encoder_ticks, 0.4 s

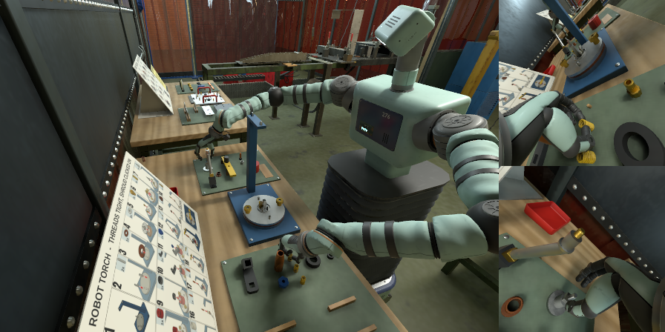R joints 66 59 -59 69 74 -59 56, 667 -360 71, -1 0 -100, 99 -15 -1, 34, tips 12 16 104, 20 62 105, 5 62 105. L joints 74 66 -89 96 107 -29 -17, 518 201 14, 0 0 -100, -51 86 0, 3, tips 14 -26 91, 16 -48 93, 6 -36 62. Torso joints 212. Base. Camera 781 569 624, -28 -79 -55, -95 32 1
2796,2725,1372,2835,2888,1376,2689,34,12,16,104,20,62,105,5,62,105,2886,2803,1034,3138,3270,1715,1849,3,14,-26,91,16,-48,93,6,-36,62,212,0,0,2048

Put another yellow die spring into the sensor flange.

2796,2725,1372,2836,2887,1376,2690,34,12,15,105,21,62,105,5,63,105,2888,2807,1034,3141,3271,1713,1850,0,15,-34,87,16,-42,88,6,-36,59,212,0,0,2048
